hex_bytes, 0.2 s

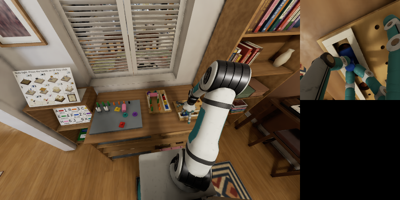R 325 752 518, 2 100 4, 94 -3 33, 12, tips 0 -13 146, 89 -29 145, 8 12 146, -8 12 145, -94 -31 144. Base. Head -8 48. Camera 814, 0 74 67, 100 0 0

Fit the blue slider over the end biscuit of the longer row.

82473D7F9800800800FF7800800800800800800800800800800800800800800800800800800800800
